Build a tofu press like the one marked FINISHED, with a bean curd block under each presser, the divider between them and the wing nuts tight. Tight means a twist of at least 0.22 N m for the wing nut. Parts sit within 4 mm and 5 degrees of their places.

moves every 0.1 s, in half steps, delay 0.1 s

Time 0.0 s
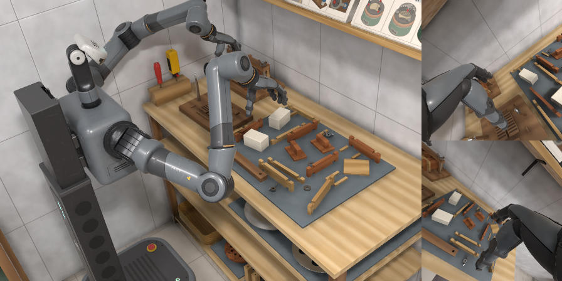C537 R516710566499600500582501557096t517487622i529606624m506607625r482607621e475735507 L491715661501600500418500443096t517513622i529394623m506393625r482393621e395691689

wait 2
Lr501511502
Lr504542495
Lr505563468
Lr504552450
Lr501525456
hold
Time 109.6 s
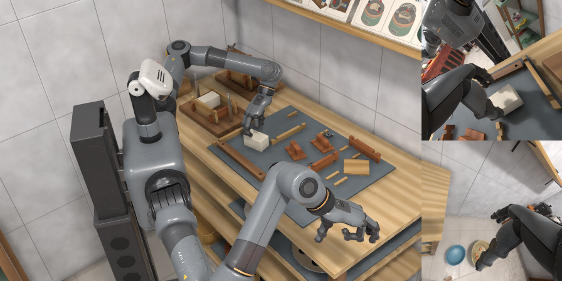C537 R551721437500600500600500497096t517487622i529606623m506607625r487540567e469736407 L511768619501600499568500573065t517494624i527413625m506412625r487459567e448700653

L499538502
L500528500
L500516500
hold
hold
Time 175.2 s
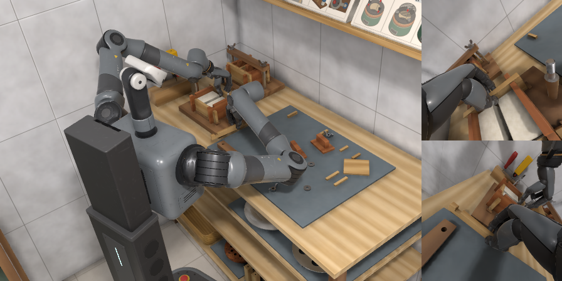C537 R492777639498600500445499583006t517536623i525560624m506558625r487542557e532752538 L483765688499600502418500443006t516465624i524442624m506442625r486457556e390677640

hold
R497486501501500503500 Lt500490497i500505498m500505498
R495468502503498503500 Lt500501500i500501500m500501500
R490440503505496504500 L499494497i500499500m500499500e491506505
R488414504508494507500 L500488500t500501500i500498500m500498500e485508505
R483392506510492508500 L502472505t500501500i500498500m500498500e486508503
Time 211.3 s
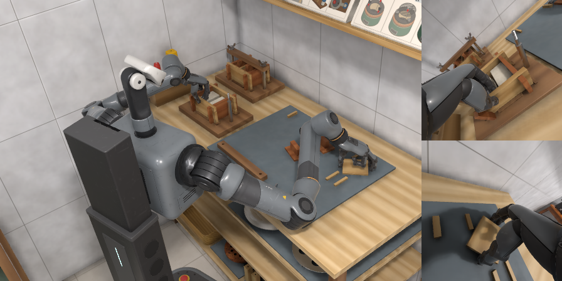C537 R595786572501600500596499474087t516495623i528597625m506599624r487540566e533763500 L459765678499600500415499447006t516466623i524443624m506444624r486457557e358746638

Rt501503501
Rm500495500
Rt500509502i500497501m500498501
Rt500518502i499492501m500494501r500500498
Rt501527501i499488501m500489500r500500497
Rt501527501m500488500
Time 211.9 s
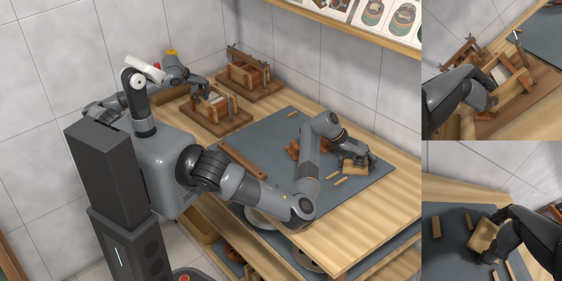C537 R595786572501600500596499474084t516495623i528595625m506596624r487541565e533763500 L459765678499600500415499447006t516466623i524443624m506444624r486457557e358746638

Rr500500497
Rt501527501r500500497
hold
Rr500500497
hold
Rt502524501m500490500r500501497
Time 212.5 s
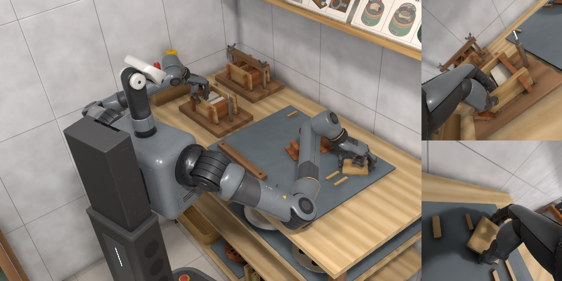C537 R595786573501600500596499474083t516496623i528595625m506595624r487541561e533763500 L459765678499600500415499447006t516466623i524443624m506444624r486457557e358746638

R501508498t501521501i500492501m500491500
R501502498t501518501i500493501m500493500r500501498
R503490499t501516502i500494501r500501498
R503478499t501515502i500494501m500494501
R500468500t501511501i500496500m500495500r500501499
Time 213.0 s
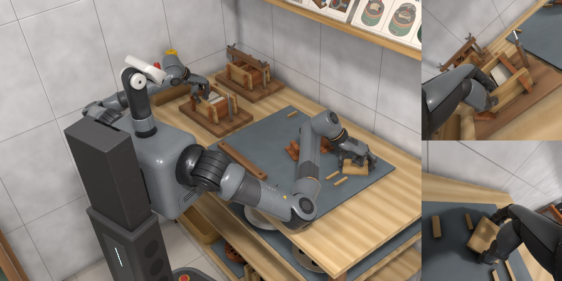C537 R595786572501600500596499474083t516496623i528596625m506596624r487542557e533763500 L459765678499600500415499447006t516467623i524443624m506444624r486457557e358746638

R498468499
R500476500i500495501
R500484500
hold
R500496500
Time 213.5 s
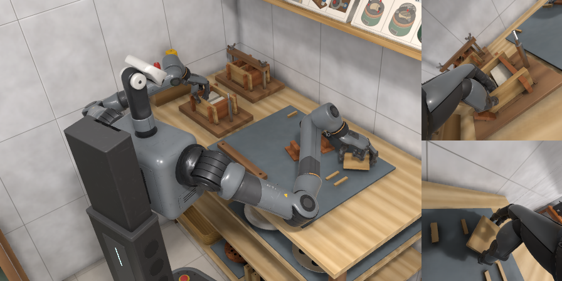C537 R595779572501600500596499474083t516497623i528597625m506597624r486543556e535761501 L459765678499600500415499447006t516467623i524443624m506444624r486457557e358746638

Lt501482494m500512494
hold
hold
R499504502497500501500
R499510502495502502500
R501516503493502501500
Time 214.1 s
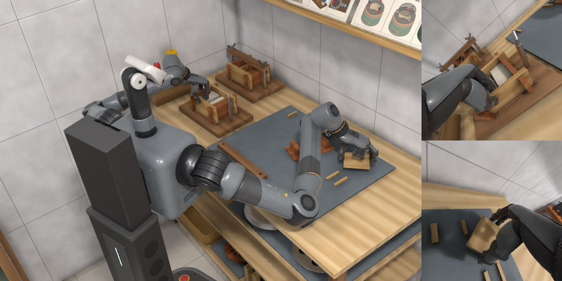C537 R595779572501600499596499474083t516497623i528596625m506597624r486543556e535761501 L459765678499600500415499447006t516467623i524443624m506444624r486457557e358746638

R502522501493502501500
R502522501493500501500e503496503
R502520501495500502500
R500512500
R497508501t500508501i500496500m500496500
